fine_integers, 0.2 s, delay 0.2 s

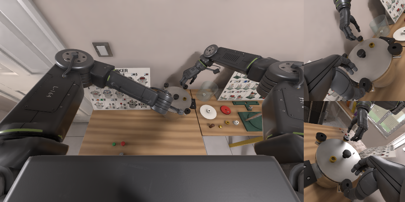R 551 -223 193, -1 0 -100, -32 95 0, 42, tips 12 12 105, 20 67 106, 5 67 105, -8 34 55, -18 33 50. L 402 -79 192, 1 -1 -100, -95 30 -1, 43, tips 13 -11 104, 20 -67 105, 5 -67 105, -8 -34 55, -18 -33 50. Base. Head 0 58. Camera 124 -2 679, 53 0 -85, 0 -100 0
55138,-22291,19339,5019,-30921,-51,4240,1201,1203,10465,1977,6670,10567,525,6737,10528,-829,3425,5522,-1767,3319,4979,40156,-7889,19190,-18578,25326,-137,4285,1288,-1131,10419,1999,-6692,10543,475,-6660,10490,-819,-3409,5548,-1796,-3299,4997,0,0,0,-14,10122

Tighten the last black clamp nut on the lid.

55949,-22356,18887,5023,-30988,80,4199,1215,1126,10466,1979,6660,10568,523,6748,10528,-834,3445,5531,-1743,3322,4981,39279,-7728,18823,-18602,25337,25,4301,1301,-1112,10419,1997,-6708,10544,470,-6750,10487,-820,-3408,5492,-1763,-3305,4977,4,6,3,-12,10120
